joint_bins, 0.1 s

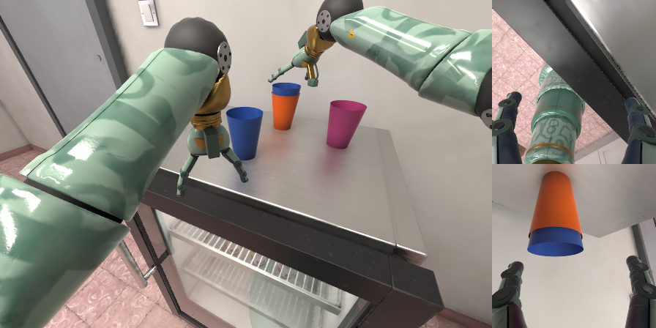R joints 40 38 -21 82 -147 60 105, 561 -304 156, 76 -3 -65, 3 100 0, 83, tips 0 -49 97, 0 49 97. L joints 30 -12 -38 86 9 -115 133, 352 -63 55, 0 0 -100, 0 -100 0, 83, tips 0 50 96, 0 -49 97. Torso joints 481. Camera 115 -32 248, 78 -28 -56, -34 -94 0

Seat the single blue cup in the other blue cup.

117 131 129 148 129 133 132 255 128 128 128 128 128 128 128 128 128 128 128 128 128 255 128 128 128 128 128 128 128
